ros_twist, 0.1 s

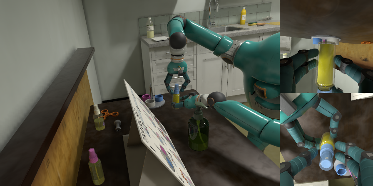R 419 -283 143, -3 -11 -99, 89 -46 3, 32, tips 0 -25 145, 12 24 147, -12 24 147. L 420 -283 75, 5 -94 -35, 100 5 0, 28, tips 0 23 144, 12 -22 146, -12 -23 146. Base. Camera 1008 403 527, -45 -80 -39, -84 53 -11

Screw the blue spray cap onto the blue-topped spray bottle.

right_twist: {linear: {x: 0.004, y: -0.009, z: 0.000}, angular: {x: 0.07, y: 0.09, z: 2.02}}
right_gripper: {position: 0.032}
right_thumb: {thumb_x: 0.000, thumb_y: 0.000, thumb_z: 0.000}
right_index: {index_x: 0.000, index_y: 0.000, index_z: 0.000}
right_middle: {middle_x: 0.000, middle_y: 0.000, middle_z: 0.000}
left_twist: {linear: {x: 0.000, y: 0.000, z: 0.000}, angular: {x: 0.00, y: 0.00, z: 0.00}}
left_gripper: {position: 0.013}
left_thumb: {thumb_x: 0.000, thumb_y: 0.000, thumb_z: 0.000}
left_index: {index_x: 0.000, index_y: 0.000, index_z: 0.000}
left_middle: {middle_x: 0.000, middle_y: 0.000, middle_z: 0.000}
cmd_vel: {linear: {x: 0.000, y: 0.000}, angular: {z: 0.00}}
